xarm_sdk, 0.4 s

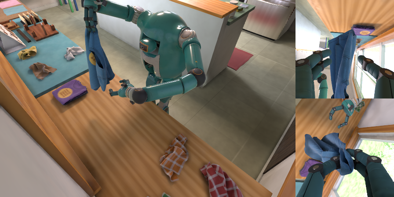R 501 -26 1340, 41 42 -81, 63 52 58, 0, tips 0 -5 142, 12 9 145, -12 7 145. L 523 143 1071, -5 -91 -42, 100 -3 -5, 58, tips 0 38 145, 12 -37 146, -12 -37 147. Base. Camera 884 777 1761, -46 -49 -74, -72 69 0
right.set_servo_cartesian([501.0, -25.9, 1340.2, 144.3, -3.0, 131.7])
right.set_gripper_position(0)
right.move_thumb(0.0, -4.7, 142.0)
right.move_index(11.5, 9.1, 145.2)
right.move_middle(-11.5, 7.3, 144.7)
left.set_servo_cartesian([523.2, 143.3, 1071.3, -173.0, 64.8, 94.4])
left.set_gripper_position(392)
left.move_thumb(0.0, 38.0, 145.4)
left.move_index(11.5, -37.4, 146.4)
left.move_middle(-11.5, -37.1, 146.5)
base.move(0.0, 0.0, 0.0)

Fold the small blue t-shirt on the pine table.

right.set_servo_cartesian([500.9, -26.0, 1340.2, 144.7, -0.4, 135.7])
right.set_gripper_position(3)
right.move_thumb(0.0, 16.3, 129.0)
right.move_index(11.5, -11.0, 135.2)
right.move_middle(-11.5, -10.6, 135.5)
left.set_servo_cartesian([525.7, 138.8, 1070.2, -170.2, 64.7, 96.5])
left.set_gripper_position(407)
left.move_thumb(0.0, 39.6, 145.4)
left.move_index(11.5, -38.8, 146.4)
left.move_middle(-11.5, -38.3, 146.5)
